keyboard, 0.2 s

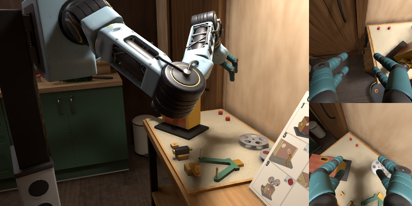R 223 186 888, 36 76 54, 83 0 -55, 78, tips 19 -47 131, 19 48 131, -19 47 131, -19 -47 131. L -8 247 1264, 64 76 7, 11 0 -99, 57, tips 19 37 131, 19 -37 131, -19 -37 131, -19 37 131. Base. Camera 456, -1 31 95, 100 5 0

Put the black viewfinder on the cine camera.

R> d1 x1 L> d1 B 8 -26 0.0
